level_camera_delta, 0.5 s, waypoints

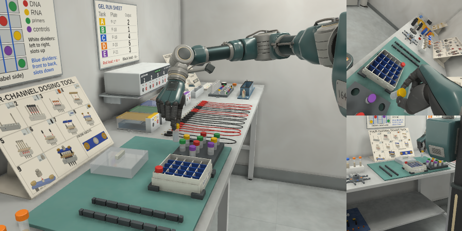R 2 294 891, 0 100 1, -35 1 -94, 9, tips 15 28 124, 16 60 125, 7 44 67, -10 40 59, -21 40 54. Camera 439, 0 28 96, 100 2 0

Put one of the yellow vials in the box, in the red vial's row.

R470519402502500500491t501511497i501489497m500501496r500501498l500501498
